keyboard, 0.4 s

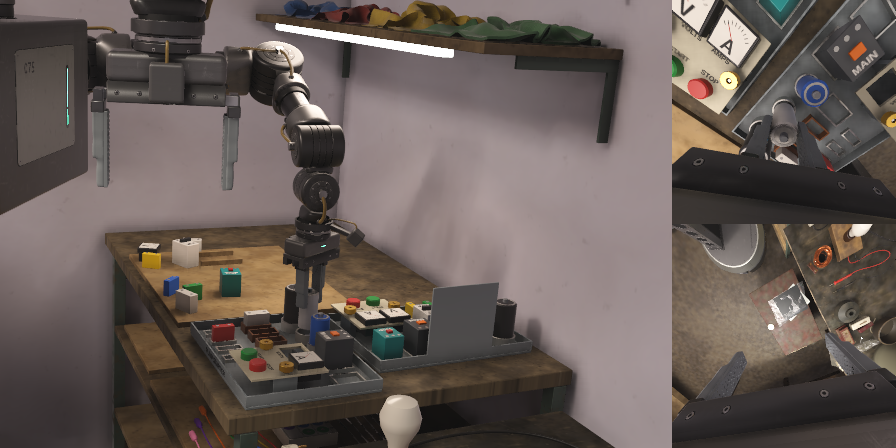R -158 180 850, 0 100 0, 99 0 17, 110. L -14 537 1523, 0 100 0, -59 0 -81, 33. Camera 628, 2 25 97, 100 -7 0

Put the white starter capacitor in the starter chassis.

L> a1 f6 w1 x11
